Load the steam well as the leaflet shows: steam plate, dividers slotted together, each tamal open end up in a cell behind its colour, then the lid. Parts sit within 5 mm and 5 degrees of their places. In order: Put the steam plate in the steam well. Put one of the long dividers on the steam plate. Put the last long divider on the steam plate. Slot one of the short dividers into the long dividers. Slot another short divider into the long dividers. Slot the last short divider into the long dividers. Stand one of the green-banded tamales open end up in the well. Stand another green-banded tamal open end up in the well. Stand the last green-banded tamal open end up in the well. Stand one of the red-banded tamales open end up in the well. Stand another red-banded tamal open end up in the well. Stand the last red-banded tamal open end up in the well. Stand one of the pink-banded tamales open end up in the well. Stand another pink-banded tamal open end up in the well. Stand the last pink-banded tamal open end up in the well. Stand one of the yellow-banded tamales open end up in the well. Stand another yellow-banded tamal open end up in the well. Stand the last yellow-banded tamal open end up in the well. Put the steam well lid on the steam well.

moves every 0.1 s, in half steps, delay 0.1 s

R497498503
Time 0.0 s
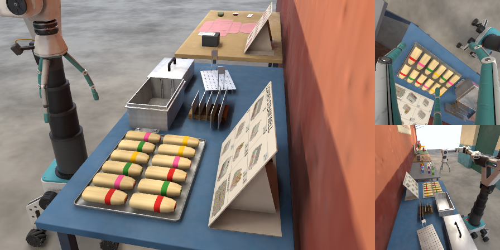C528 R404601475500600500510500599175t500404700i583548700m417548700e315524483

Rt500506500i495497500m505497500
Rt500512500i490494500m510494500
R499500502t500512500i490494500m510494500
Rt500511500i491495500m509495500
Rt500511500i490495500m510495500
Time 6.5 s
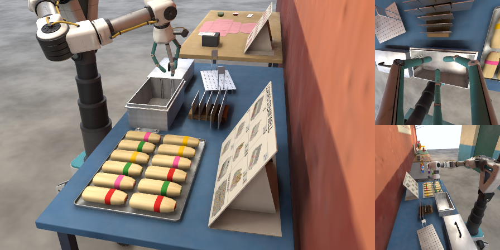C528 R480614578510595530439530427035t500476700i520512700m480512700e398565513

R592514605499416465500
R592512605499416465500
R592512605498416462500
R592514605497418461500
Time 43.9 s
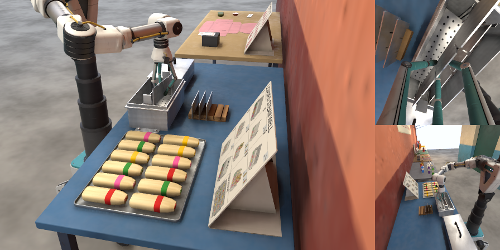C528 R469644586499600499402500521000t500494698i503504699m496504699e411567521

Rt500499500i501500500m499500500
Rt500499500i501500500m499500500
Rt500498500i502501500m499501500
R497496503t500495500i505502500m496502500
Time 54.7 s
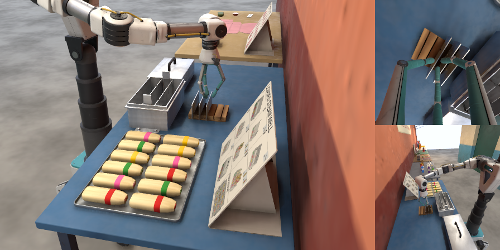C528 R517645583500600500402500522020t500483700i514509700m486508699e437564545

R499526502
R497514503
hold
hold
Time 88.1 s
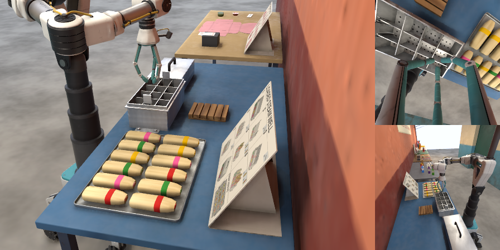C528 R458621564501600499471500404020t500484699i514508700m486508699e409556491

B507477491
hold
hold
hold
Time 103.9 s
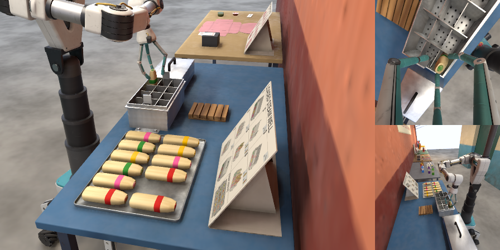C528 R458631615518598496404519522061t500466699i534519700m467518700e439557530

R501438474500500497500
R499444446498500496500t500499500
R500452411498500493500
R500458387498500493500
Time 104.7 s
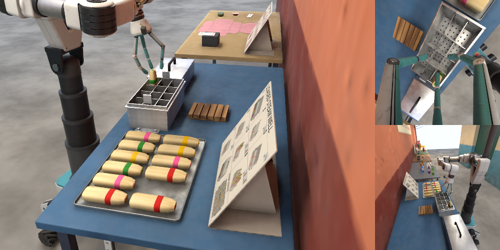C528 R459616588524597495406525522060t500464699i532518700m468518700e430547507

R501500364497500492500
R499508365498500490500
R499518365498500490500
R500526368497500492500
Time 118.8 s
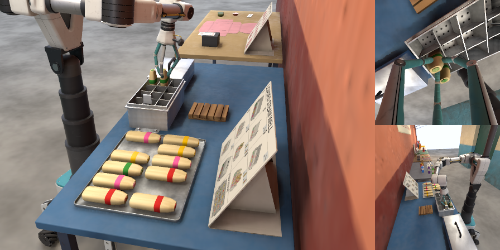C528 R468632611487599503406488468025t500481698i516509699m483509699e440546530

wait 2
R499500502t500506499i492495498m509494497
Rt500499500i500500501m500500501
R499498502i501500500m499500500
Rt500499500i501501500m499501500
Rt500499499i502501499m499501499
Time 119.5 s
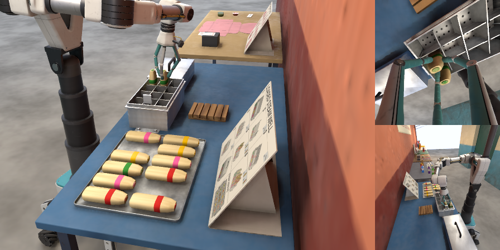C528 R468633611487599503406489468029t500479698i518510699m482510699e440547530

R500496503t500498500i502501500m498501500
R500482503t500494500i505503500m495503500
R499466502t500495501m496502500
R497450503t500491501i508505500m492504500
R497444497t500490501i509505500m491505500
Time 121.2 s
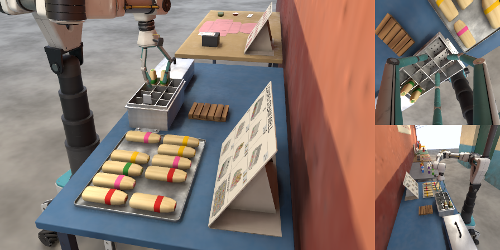C528 R462621560509600499401508488059t500464699i531518699m468518699e416534487

R479518364497516485500
R479522364497516485500
R480526367499516483500
R480528367499518483500e370512439
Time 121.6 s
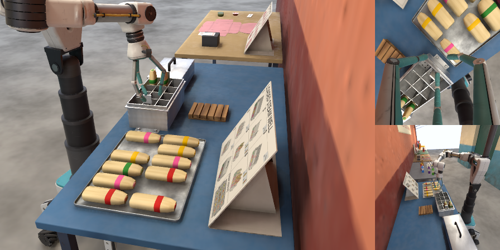C528 R460625537517598497402517497059t500464699i531518699m468518699e396534473

R480532370499516483500
R480536370499516483500
R481542371499514483500
R481546371500516482500
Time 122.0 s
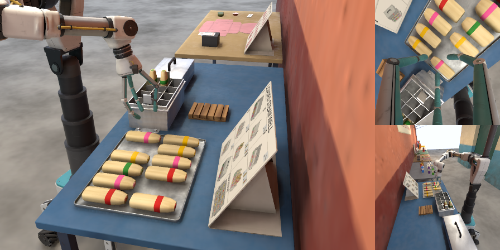C528 R457630514527596494404527506059t500464699i531518699m468518699e375537463

R480552372500516482500
R480556375501514483500e396524490
R481560381500514484500e415520495
R484560389502512486500e432520500
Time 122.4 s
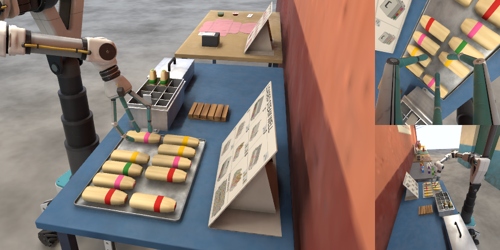C528 R454639492535593493408536515059t500464699i531518699m468518699e356542460

R486552415500510487500e449518501
R490538441
R495520472500504494500
hold
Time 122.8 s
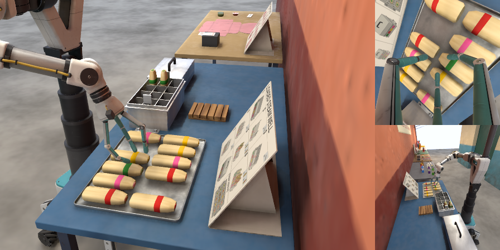C528 R453648477541591491411542520059t500464699i531518699m468518699e346545460

R500500500
hold
hold
R497510503
R497526503
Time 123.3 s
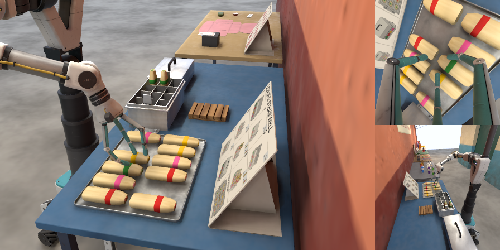C528 R453649476542591491412543520059t500464699i531518699m468518699e345545460

R496546505
R497556503t500502500i498499500m502499500
R497552503t500505500i496498500m504498500
R497542503
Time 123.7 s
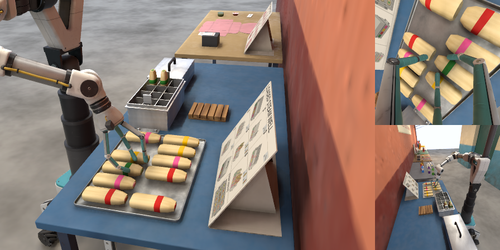C528 R452656477541591491412542521057t500465699i530517699m469517699e347547460

R497524503t500504500i496498500m504498500
R497512503499500502500m504498499
Rt500506498i491496498m509496498
Ri491496498m510496498
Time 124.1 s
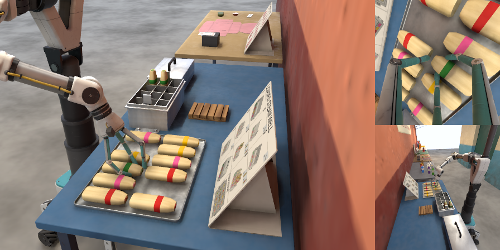C528 R452661476541591491412542520049t500470699i528514699m472514699e349549460

Rt500504499i491497498
hold
R500498503
Rt500495502i499503501m502503501
Ri498503502
R500496503i498503501m503503501
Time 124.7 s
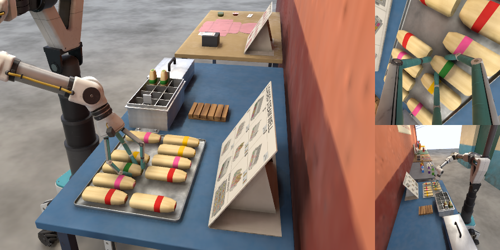C528 R452661476541591491411542520045t500474698i527513699m472513699e349549460

R500484503502500504500i497502501
R502468501501500508500i496502500m504502500
R504448501502500513500
R506432502502500513500i495500499m505500499e505468497
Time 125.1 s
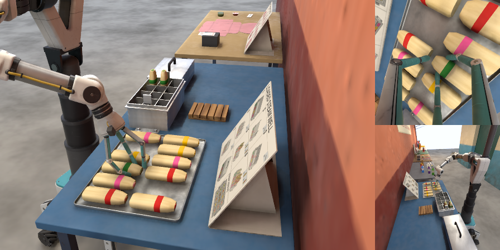C528 R452659476539592491411540521050t500470700i528516701m472516700e350549460

R496426505504500514500i495499499m505499499e500466497
R482424508503500515500e487468497
R457430513503500515500i494498499m506498499
R436440519503500515500
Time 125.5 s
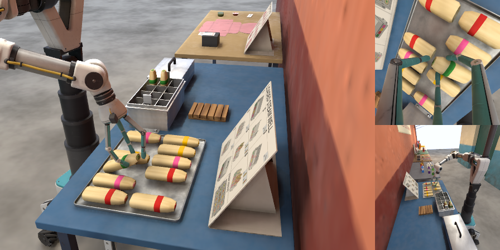C528 R451648477532595493408533521050t500470700i528517700m473517700e350544460

R422456520503500515500i494497498m506497499
R422470520504500517500
R432484518504500517500i493498498m506498498
R444494516504500514500t500503500i496500499m504499499
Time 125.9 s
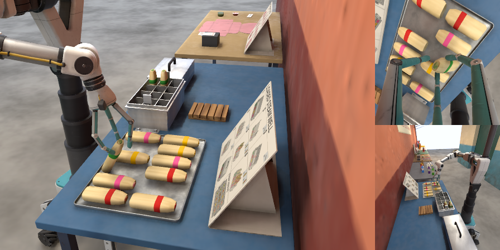C528 R439640479524597494406524522048t500470700i527515700m473515700e342541460

R467498511502500510500t500505500i498500500m502500500
Rt500505500i499501500m501501500
Rt500505500i499501500
Rt500502499i495499499m505498499
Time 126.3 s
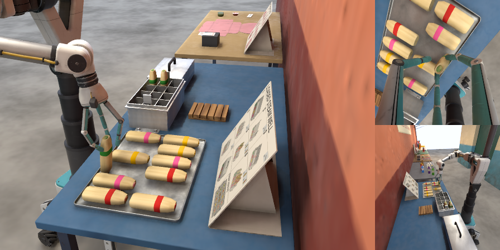C528 R432640481518598496404518522045t500475700i528515700m472514700e339541460

Rt500505498i490495498m511495498
Rt500506498i488494497m513494497
hold
hold
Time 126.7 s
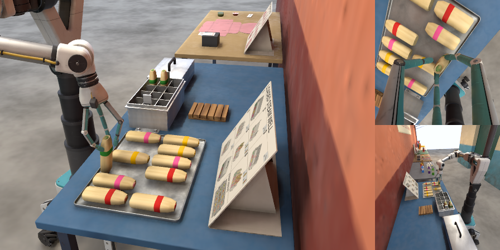C528 R432640481517598496404518522037t500483698i527512699m474511699e339541460

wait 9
R499484502t500502499i486496497m514496497
R499466504t500506498i481493495m520493495
R504438514t500506498i480493495m520493494
R511418530m520494494e501474498
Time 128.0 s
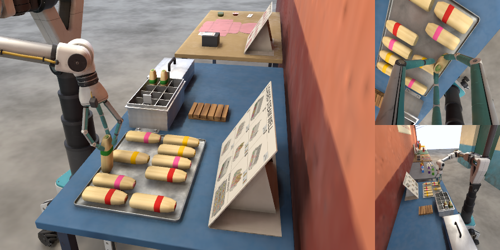C528 R432638481517598496404518522033t500486696i526510699m474509699e338540460

R522410558
R532408583
R539418605
R544424614
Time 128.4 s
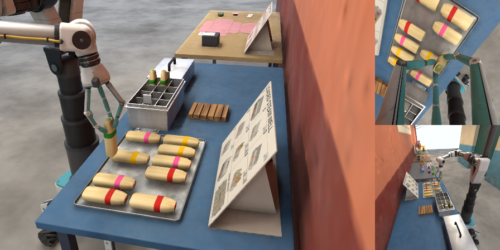C528 R435625488518598496404518522031t500489696i526509699m475508699e342536460

R546434621
R547440624e604466510
R547448627m520496495
R547452627
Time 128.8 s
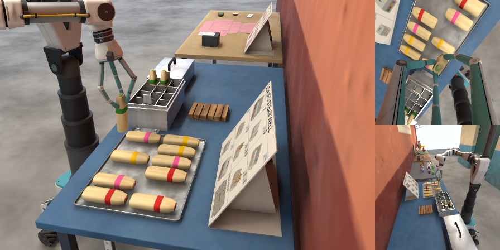C528 R443613507517598495404518522031t500489695i526509699m475508699e359531460

R548456628501498498500
R548460628
R550462629e619470552
R550466629e620466563
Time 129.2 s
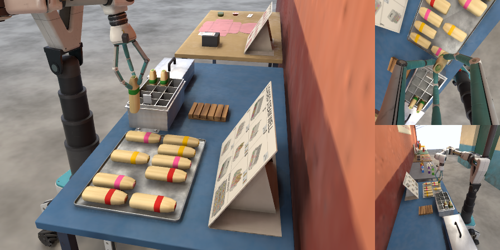C528 R451606528518598496404518522031t500489695i526509699m475508699e380526466

R550470629
R549476631
R550478632500500497500
R549482634
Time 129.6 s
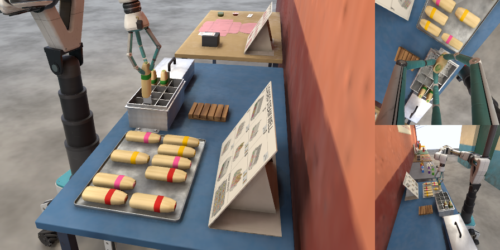C528 R460601550518598496404518522031t500489695i526509699m475508699e402520478

R549486634m520497495
R549492634
R550498632
R550506632e578498612
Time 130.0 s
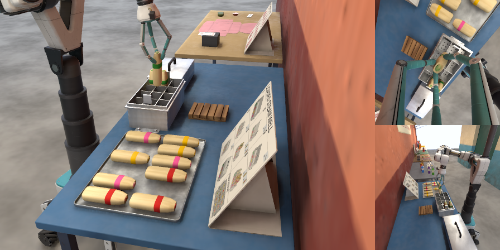C528 R469599572518598495404519522031t500489695i526509699m475508699e420518495

R550516632e571506614
R548526628
R545540620
R540550608501500496500
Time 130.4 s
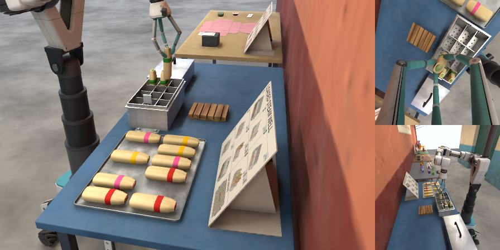C528 R478602593518598495404519522031t500489695i526509699m475508699e433519515

R529550583
R519540555
R508524528
hold
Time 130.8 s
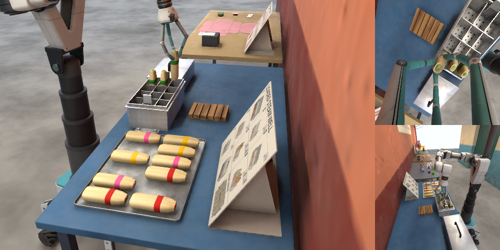C528 R484610609519598495404520522031t500489695i526509699m475508699e440524529

hold
R499498502
hold
hold
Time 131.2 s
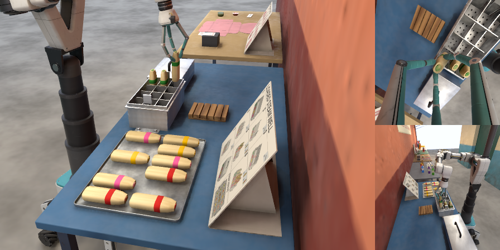C528 R484611610520598496404520522031t500489695i526509699m475508699e440525530

hold
hold
R497498500
hold
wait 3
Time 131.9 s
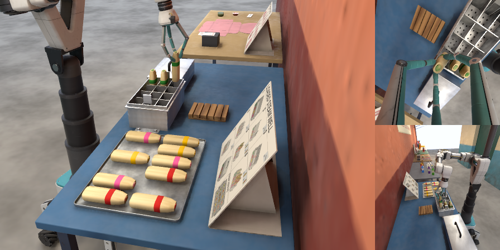C528 R484612609520598496404520522031t500489695i526509699m475508699e440525530

R493524502499496502500
R489552504
R487584502
R493594502498498499500
R496588502
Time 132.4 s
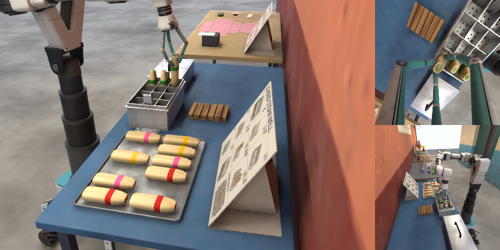C528 R483619609519598496404520520031t500489695i526509699m475508699e441529530

R497572503
R497548503
R499530502
hold
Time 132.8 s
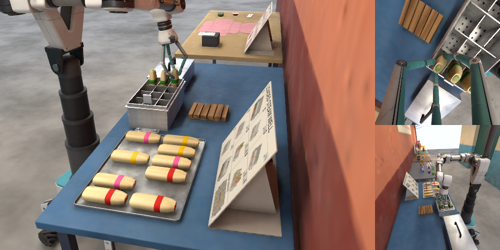C528 R483632609520598495404520519031t500489695i526509699m475508699e441536532

hold
hold
Rt500501500i490498498m510499498
R502502501t500499500i500500501m500500501
Ri501501500m499501500
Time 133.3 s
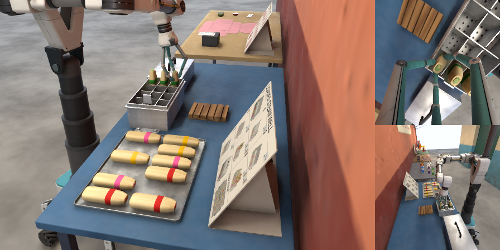C528 R483634609520598495404520519031t500489696i527508699m474508699e441537532

Rt500498500i501501500m499501500
Rt500498500i501501499m499501499
Rt500497500i502502500m498502500
R500498503t500485502i506507500m494507500
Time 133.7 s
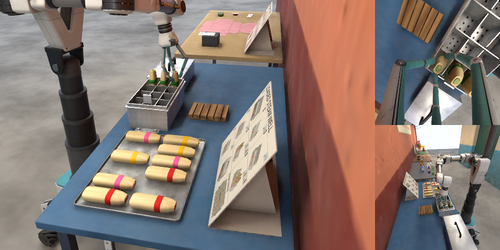C528 R483634609520598495404520519037t500486696i529509699m472509699e441537532

R500496503t500483503i506509501m494509501
R500484503t500486503i502506501m498506501
R499468502t500493501
R499448502t500495501
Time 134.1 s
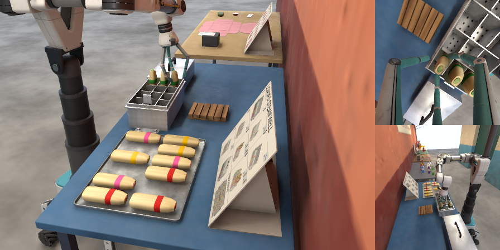C528 R483633609520598495404520519059t500468699i534518700m467518700e441537532

R498436496i498500500
R501440477
R502452452m501501500
R505468417
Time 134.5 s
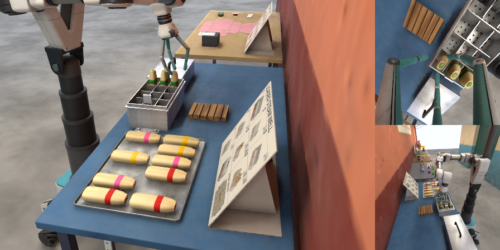C528 R483624607520598495404521519060t500464700i532518700m468518700e441532530

R504482390
R504494372
R502502368500500503500
R504508366
